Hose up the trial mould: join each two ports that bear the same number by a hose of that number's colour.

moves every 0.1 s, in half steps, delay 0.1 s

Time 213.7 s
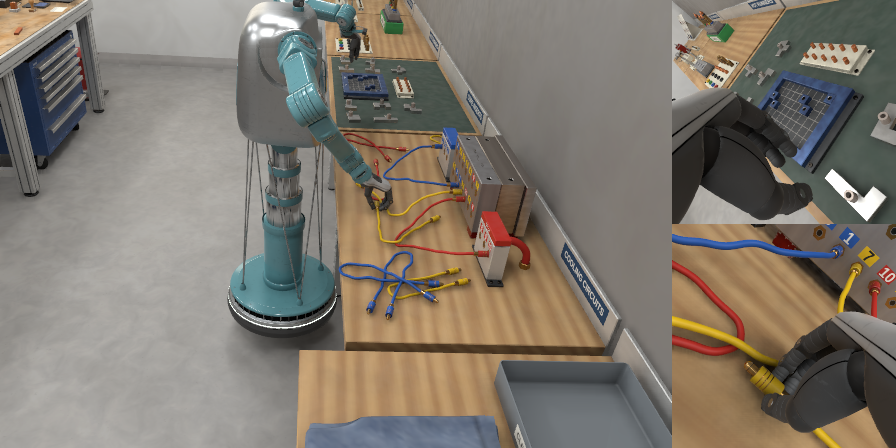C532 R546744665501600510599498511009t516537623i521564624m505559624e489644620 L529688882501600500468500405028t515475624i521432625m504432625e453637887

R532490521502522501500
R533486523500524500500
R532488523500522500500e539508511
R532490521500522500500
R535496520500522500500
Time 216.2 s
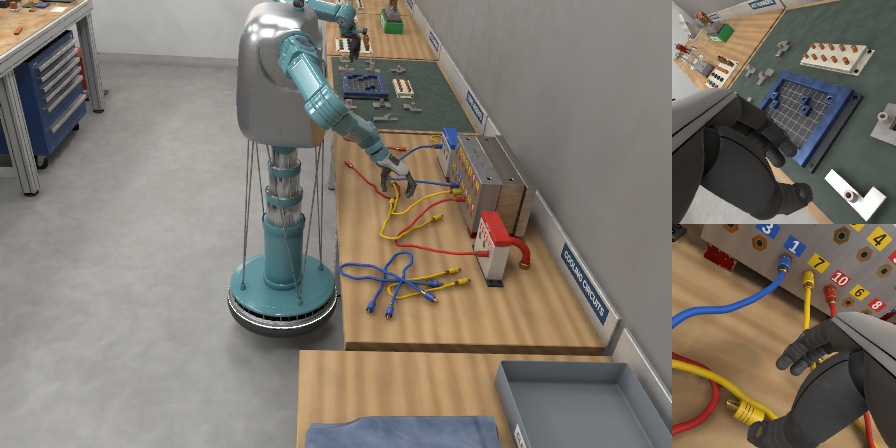C532 R561731671504599510596498473058t515512624i521582626m504587625e498644622 L529688882501600500468500405028t515475624i521432625m504432625e453637887

hold
R500500500
hold
R500492500t500503500i500497500m500496500
R499468497t500509500i500491500m500491500
R496448485497502501500t500511500i500488500m500488500
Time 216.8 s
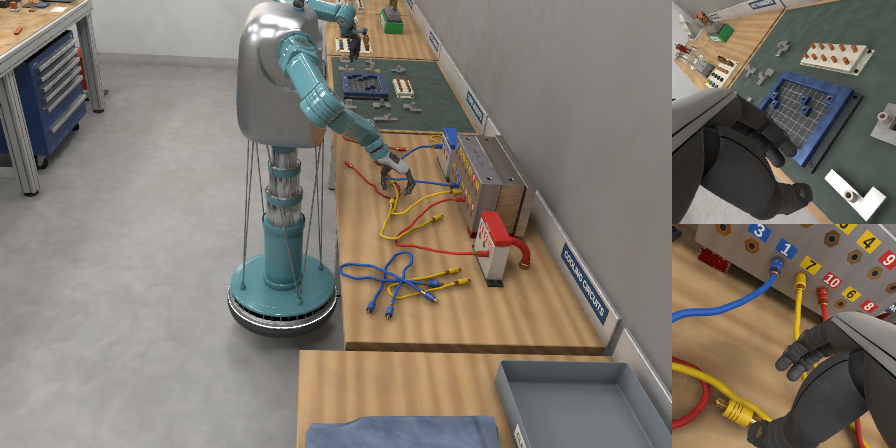C532 R560728670504599510596499473052t515513624i521581626m505580625e496643621 L529688882501600500468500405028t515475624i521432625m504432625e453638887

R486446457495504502500t500511500i500488500m500488500
R478458431492504503500t500509500i500494500m500495500
R471480411491504505500t500503500i500496500m500496500
R470496408491506505500t500503500
R476500426491506505500t500503499i500495499m500497499
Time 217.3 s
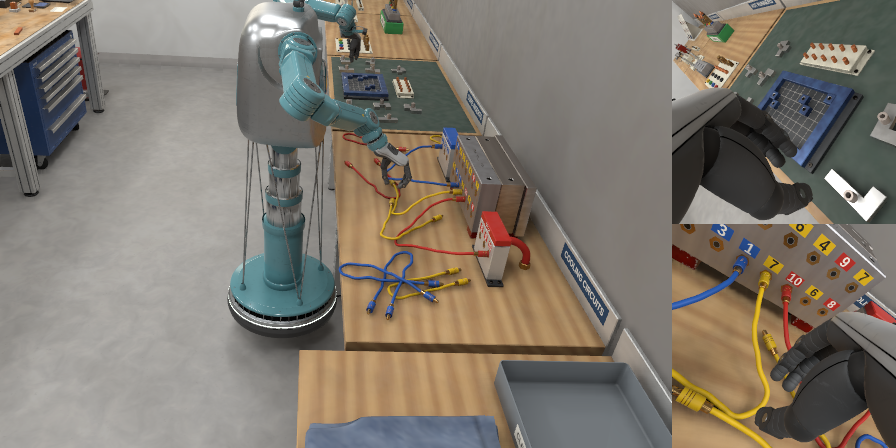C532 R555718655502600504595500470027t515525624i521568626m505567625e478637618 L529688882501600500468500405028t515475624i521432625m504432625e453637887

R484496452t500500499i500499500m499500500
R492496474t500501500
R497498492497500501500
R500500500
R501500503500500500500
